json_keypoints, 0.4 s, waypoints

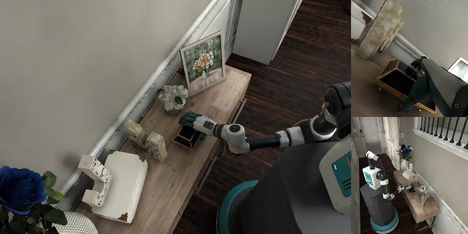R 424 -356 832, 46 -29 -84, 71 -44 55, 96, tips 15 -19 119, 21 113 120, 4 113 122, -13 113 117, -28 111 98. Base. Camera 466 150 1798, 2 -52 -86, -100 5 -6
{"arm": {"points": [368.1, -321.3, 932.3, 382.5, -330.6, 800.2, 465.2, -381.5, 863.6], "thumb": [15.1, -19.2, 119.1], "index": [20.9, 113.1, 119.8], "middle": [4.2, 113.4, 121.6], "ring": [-12.8, 113.4, 117.3], "little": [-28.3, 111.1, 97.5]}, "base": [0.0, 0.0, 0.000]}

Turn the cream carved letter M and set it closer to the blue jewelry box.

{"arm": {"points": [350.2, -310.2, 964.8, 364.4, -319.5, 832.6, 447.2, -370.3, 896.0], "thumb": [15.2, -19.2, 119.1], "index": [20.8, 113.2, 119.7], "middle": [4.2, 113.5, 121.6], "ring": [-12.7, 113.4, 117.3], "little": [-28.1, 110.1, 97.6]}, "base": [-0.2, -0.2, 0.001]}
